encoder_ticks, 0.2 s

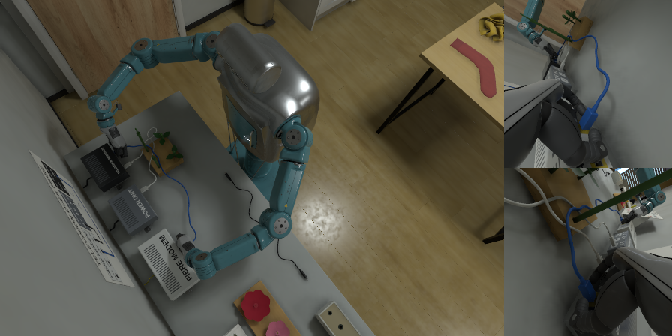R joints 78 46 -70 73 106 -59 -87, 618 -235 840, 37 3 -93, -9 100 -1, 17, tips 18 25 107, 17 70 107, 7 45 68. L joints 68 39 -44 61 96 -78 -93, 621 269 837, 31 -8 -95, 11 99 -5, 15, tips 19 -26 107, 17 -69 108, 6 -43 67. Torso joints 227. Base. Camera 595 538 2182, -27 -27 -93, -79 61 6
2941,2567,1248,2883,3256,1371,1061,17,18,25,107,17,70,107,7,45,68,2825,2488,1543,2747,3136,1164,984,15,19,-26,107,17,-69,108,6,-43,67,227,0,0,2048

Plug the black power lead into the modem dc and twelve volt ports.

2946,2567,1250,2885,3256,1366,1066,16,18,25,107,17,69,108,7,44,73,2837,2482,1542,2736,3135,1159,993,16,17,-25,106,17,-69,108,6,-44,77,227,0,0,2048
